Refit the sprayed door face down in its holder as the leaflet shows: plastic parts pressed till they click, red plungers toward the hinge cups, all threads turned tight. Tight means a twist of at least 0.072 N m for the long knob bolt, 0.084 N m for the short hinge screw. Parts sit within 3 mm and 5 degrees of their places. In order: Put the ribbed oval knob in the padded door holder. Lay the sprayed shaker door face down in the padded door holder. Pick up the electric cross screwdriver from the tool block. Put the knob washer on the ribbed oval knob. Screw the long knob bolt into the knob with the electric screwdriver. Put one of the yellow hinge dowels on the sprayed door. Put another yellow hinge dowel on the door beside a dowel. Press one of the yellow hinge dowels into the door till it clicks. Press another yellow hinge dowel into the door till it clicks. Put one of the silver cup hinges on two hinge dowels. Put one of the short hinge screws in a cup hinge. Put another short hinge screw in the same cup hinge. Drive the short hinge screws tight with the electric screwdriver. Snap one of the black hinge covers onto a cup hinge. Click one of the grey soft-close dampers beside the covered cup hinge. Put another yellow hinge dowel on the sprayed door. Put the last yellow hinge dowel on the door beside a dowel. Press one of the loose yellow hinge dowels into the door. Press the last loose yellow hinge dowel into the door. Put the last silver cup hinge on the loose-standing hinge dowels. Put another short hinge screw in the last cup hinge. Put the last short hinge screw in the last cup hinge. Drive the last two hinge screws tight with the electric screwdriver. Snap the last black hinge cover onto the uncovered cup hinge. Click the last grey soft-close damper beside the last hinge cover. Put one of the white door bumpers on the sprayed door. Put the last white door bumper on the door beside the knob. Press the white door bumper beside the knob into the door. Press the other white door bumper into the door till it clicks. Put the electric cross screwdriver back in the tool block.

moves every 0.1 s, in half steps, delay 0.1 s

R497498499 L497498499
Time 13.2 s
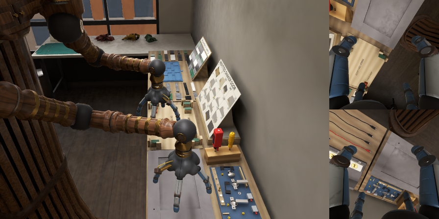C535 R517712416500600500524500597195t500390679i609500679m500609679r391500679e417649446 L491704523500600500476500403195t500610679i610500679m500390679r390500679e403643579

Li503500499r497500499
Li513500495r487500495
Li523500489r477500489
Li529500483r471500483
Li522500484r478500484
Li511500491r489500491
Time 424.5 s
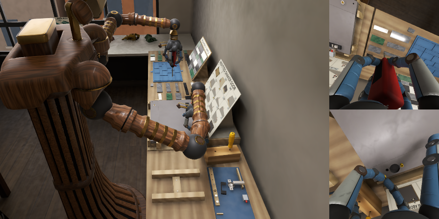C535 R544751554499600499592501540003t500489663i642500661m500512663r358500661e530692451 L515706701498600500407498538035t500530676i527498676m499475676r473501676e413621684

R499516496
hold
hold
hold
hold
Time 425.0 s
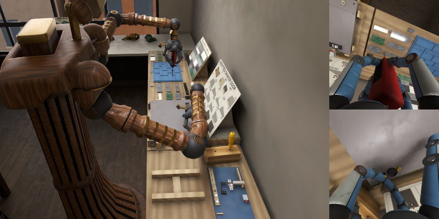C535 R544754555499600500592501540003t500489663i642500661m500512663r358500661e529694452 L515706701498600500407498538035t500530676i527498676m499475676r473501676e413621684

hold
hold
hold
R499500496500502500500
hold
R499498498
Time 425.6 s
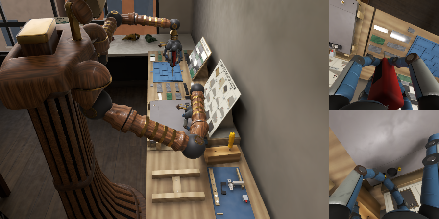C535 R544754555499600500592501539003t500489663i642500661m500512663r358500661e529694452 L515706701498600500407498538035t500530676i527498676m499475676r473501676e413621684

hold
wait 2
R498506494
R498514494
R498514494
R499510496
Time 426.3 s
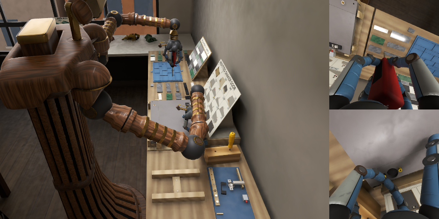C535 R544756555499600500592501539003t500489663i642500661m500512663r358500661e529695452 L515706701498600500407498538035t500530676i527498676m499475676r473501676e413621684

R499508498
R499506498
hold
R499500496
hold
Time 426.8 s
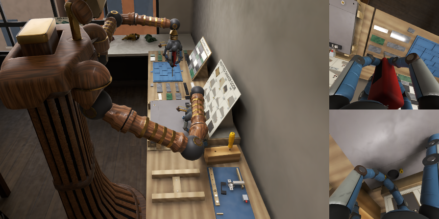C535 R544758555499600500592501539003t500489663i642500661m500511663r358500661e528696452 L515706701498600500407498538035t500530676i527498676m499475676r473501676e413621684

hold
hold
Rm499499500
Rt500500501m500499500
Rt500499500m500501500
Rt500498500m500502500
